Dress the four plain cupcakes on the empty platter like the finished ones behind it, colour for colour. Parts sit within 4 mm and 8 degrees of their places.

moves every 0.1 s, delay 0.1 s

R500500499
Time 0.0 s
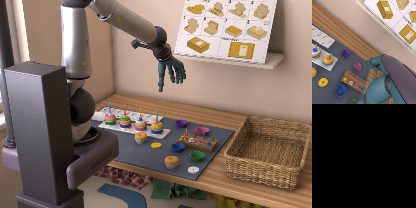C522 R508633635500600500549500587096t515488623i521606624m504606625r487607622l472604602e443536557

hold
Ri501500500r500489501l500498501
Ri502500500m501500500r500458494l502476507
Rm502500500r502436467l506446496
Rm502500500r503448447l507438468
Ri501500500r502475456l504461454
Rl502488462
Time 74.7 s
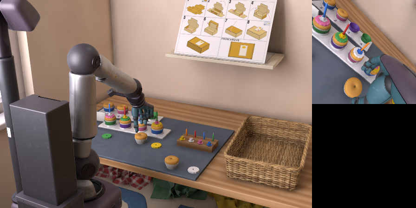C522 R480687658500600500533500595065t515507625i524587626m506587626r490540566l479539559e443587563

hold
R500500499
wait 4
R500500500
hold
hold
hold
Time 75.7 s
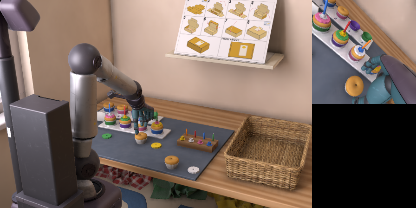C522 R480688658500600500533500594065t515507625i524587626m506587626r490540566l479539559e444587564

R501505499
R501510499
R501516499
R500518499
R500517499
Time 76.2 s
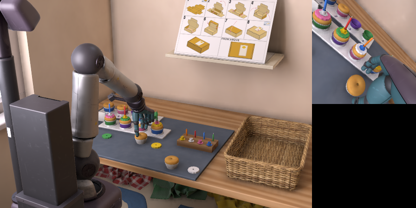C522 R480693658500600500533500594065t515507625i524587626m506587626r490540566l479539559e446588566

R500514499t500504500i500496500m500495500
R500510499i500491500
R500507499t500504500m500495500
Rt500504500i500496500m500495500
Rt500504500i500498500
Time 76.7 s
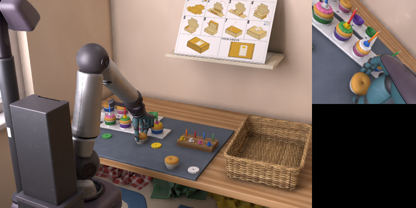C522 R480697658500600500533500594054t515511625i524579626m506581626r490540566l479539559e449589568

Rt500504500
Rt500501499i500498499m500498499
Rt500504499i500496499m500496499r500501498l500500498
Rr500500497
Rt500504500l500500497
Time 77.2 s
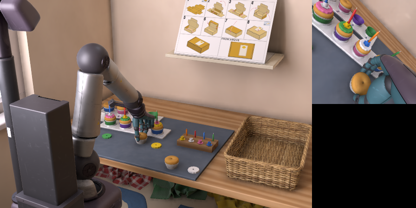C522 R480697658500600500533500594048t515514624i524577625m506577625r490540564l479539558e449589568

Rt500504500r500500497l500501498
hold
Rt501505500i500497500m500498500l500501499
Rm500497500r499501499
hold
R500495499
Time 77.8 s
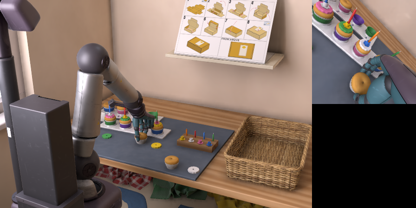C522 R480697658500600500533500594047t515514624i524576625m506576626r490541561l478540556e449589568

R500488499
R500475500
R500461501
R501448503
R501439506
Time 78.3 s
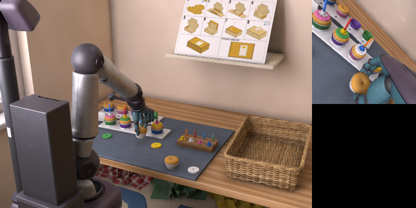C522 R480686659500600500533500594046t515515624i524576625m506575626r490541561l478540555e443587563

R502436513
R504438521
R506449533t500505500i500497500m500497499l501500499
R509465546
R510485556
